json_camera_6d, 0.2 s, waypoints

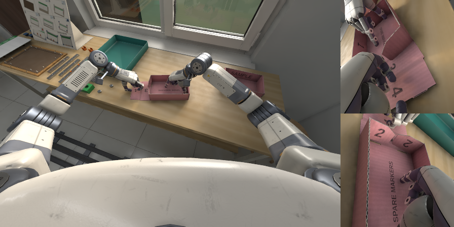R 28 -137 662, 0 49 87, -89 -40 23, 74, tips 15 -14 122, 15 107 123, 6 44 74, -10 40 66, -22 39 60. L -199 -131 667, 9 49 87, -100 6 7, 21, tips 17 -21 108, 17 -70 107, 6 -43 74, -10 -41 66, -22 -39 60. Base. Head 0 60. Camera 516, 0 -50 -87
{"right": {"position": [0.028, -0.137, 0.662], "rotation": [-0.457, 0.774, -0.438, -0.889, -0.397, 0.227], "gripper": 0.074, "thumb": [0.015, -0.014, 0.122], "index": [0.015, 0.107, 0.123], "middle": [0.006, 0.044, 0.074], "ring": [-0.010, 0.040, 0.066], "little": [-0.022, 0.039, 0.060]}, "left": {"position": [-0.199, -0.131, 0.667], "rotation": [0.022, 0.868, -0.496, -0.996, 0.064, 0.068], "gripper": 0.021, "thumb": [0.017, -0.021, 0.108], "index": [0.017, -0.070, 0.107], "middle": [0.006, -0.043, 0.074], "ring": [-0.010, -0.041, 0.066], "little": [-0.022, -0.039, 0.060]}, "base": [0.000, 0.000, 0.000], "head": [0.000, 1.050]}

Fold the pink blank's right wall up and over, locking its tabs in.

{"right": {"position": [0.029, -0.129, 0.674], "rotation": [-0.457, 0.769, -0.447, -0.889, -0.398, 0.225], "gripper": 0.059, "thumb": [0.018, -0.008, 0.123], "index": [0.016, 0.107, 0.124], "middle": [0.006, 0.044, 0.074], "ring": [-0.010, 0.040, 0.066], "little": [-0.021, 0.039, 0.060]}, "left": {"position": [-0.191, -0.137, 0.660], "rotation": [0.022, 0.868, -0.497, -0.992, 0.082, 0.098], "gripper": 0.006, "thumb": [0.017, -0.026, 0.105], "index": [0.017, -0.069, 0.107], "middle": [0.006, -0.043, 0.075], "ring": [-0.010, -0.041, 0.066], "little": [-0.021, -0.039, 0.060]}, "base": [0.000, 0.000, 0.000], "head": [-0.001, 1.050]}
